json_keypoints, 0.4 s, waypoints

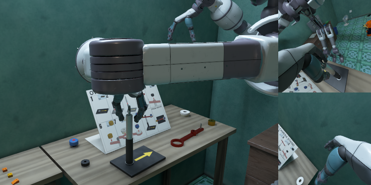R 593 -383 466, 0 0 -100, 100 0 0, 119, tips 21 -14 152, 34 130 154, 9 130 155. L 544 246 222, -1 1 -100, 87 50 0, 38, tips 22 -28 153, 34 -87 154, 9 -86 154. Camera 33 1043 627, 48 -82 -31, -86 -51 1
{"right": {"points": [593.0, -383.8, 586.3, 523.4, -383.3, 466.4, 662.4, -383.4, 466.3], "thumb": [21.3, -13.6, 151.9], "index": [33.8, 129.7, 153.6], "middle": [8.9, 130.2, 154.5]}, "left": {"points": [545.1, 244.1, 342.4, 569.5, 260.1, 222.5, 519.4, 231.5, 222.3], "thumb": [21.8, -28.3, 153.1], "index": [34.4, -87.3, 154.1], "middle": [9.3, -85.6, 154.3]}}

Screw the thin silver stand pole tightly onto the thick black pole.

{"right": {"points": [591.9, -382.4, 587.4, 522.4, -382.1, 467.4, 661.4, -382.1, 467.5], "thumb": [21.2, -13.5, 151.9], "index": [33.9, 129.7, 153.6], "middle": [8.3, 130.2, 154.5]}, "left": {"points": [543.3, 247.4, 343.2, 547.2, 273.0, 223.2, 536.9, 223.0, 223.1], "thumb": [21.4, -34.6, 153.1], "index": [33.8, -84.9, 154.2], "middle": [9.3, -82.5, 154.3]}}
